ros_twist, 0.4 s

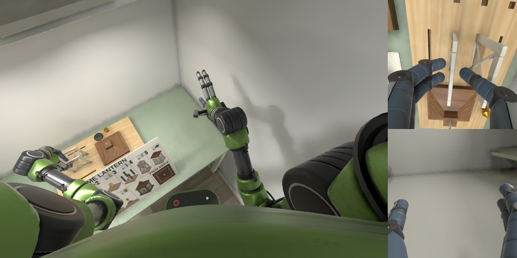R 529 -100 445, 96 25 -8, 7 2 100, 126, tips 0 -75 146, 12 74 147, -12 74 147. L 391 611 147, 0 0 -100, 89 45 0, 20, tips 0 19 145, 12 -18 147, -12 -18 146. Base. Head -8 64. Camera 94 -7 977, 43 -6 -90, -14 -99 0

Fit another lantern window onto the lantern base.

right_twist: {linear: {x: 0.000, y: 0.000, z: 0.000}, angular: {x: 0.00, y: 0.00, z: 0.00}}
right_gripper: {position: 0.126}
right_thumb: {thumb_x: 0.000, thumb_y: 0.000, thumb_z: 0.000}
right_index: {index_x: 0.000, index_y: 0.000, index_z: 0.000}
right_middle: {middle_x: 0.000, middle_y: 0.000, middle_z: 0.000}
left_twist: {linear: {x: 0.000, y: 0.000, z: 0.000}, angular: {x: 0.00, y: 0.00, z: 0.00}}
left_gripper: {position: 0.006}
left_thumb: {thumb_x: 0.000, thumb_y: -0.017, thumb_z: 0.003}
left_index: {index_x: 0.000, index_y: 0.023, index_z: 0.000}
left_middle: {middle_x: 0.000, middle_y: 0.019, middle_z: 0.000}
cmd_vel: {linear: {x: 0.000, y: 0.000}, angular: {z: 0.000}}
head: {pan: 0.00, tilt: 0.00}
